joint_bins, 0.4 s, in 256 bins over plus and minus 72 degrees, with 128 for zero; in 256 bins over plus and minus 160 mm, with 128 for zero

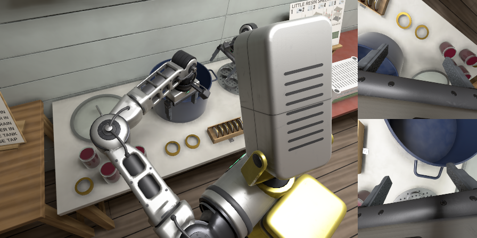R joints 70 65 -58 74 -84 84 -91, 520 -415 241, 25 32 -91, 96 7 28, 110. L joints 105 5 -88 85 -75 95 -99, 401 -53 320, 0 0 -100, 0 100 0, 110. Torso joints 410. Base. Camera 41 280 931, 44 -39 -81, -65 -76 2

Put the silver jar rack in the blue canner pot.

128 128 128 128 128 128 128 255 128 128 128 128 128 128 128 255 128 169 123 105
